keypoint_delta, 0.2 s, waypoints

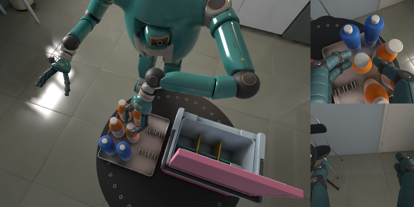R -458 749 452, -30 35 -89, -95 1 32, 126, tips 0 -75 146, 12 74 147, -12 74 147. L -76 715 261, -40 79 -47, -72 5 70, 42, tips 0 30 145, 12 -29 146, -12 -29 146. Base. Camera 1619, 3 89 45, 100 -3 0

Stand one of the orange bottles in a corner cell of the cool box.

R500500500t500500500i500500500m500500500 L501508500503500498497500504t500500500i500500500m500500500 B500500500
